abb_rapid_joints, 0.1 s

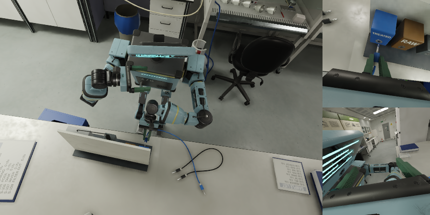R joints 105 16 -25 100 -57 71 -14, 381 -7 479, -32 94 -7, 95 32 -3, 110. L joints 106 20 -80 114 -133 99 86, 520 33 93, 61 -1 -79, 0 -100 1, 16. Torso joints 420. Base. Camera 916 91 1123, -52 -1 -85, -17 98 10
T_ROB_R: MoveAbsJ [104.9,16.3,-24.8,99.6,-57.2,71.5,-14.1], vmax, fine, tool0;
T_ROB_R: g_MoveTo 110.0;
T_ROB_L: MoveAbsJ [106.0,20.2,-79.5,114.5,-133.4,99.3,86.3], vmax, fine, tool0;
T_ROB_L: g_MoveTo 15.5;
Set_torso [419.6];
Set_base [0.0,0.0,0.0];

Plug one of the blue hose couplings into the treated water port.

T_ROB_L: MoveAbsJ [105.3,20.7,-80.1,113.7,-134.3,97.6,85.3], vmax, fine, tool0;
T_ROB_L: g_MoveTo 0.2;
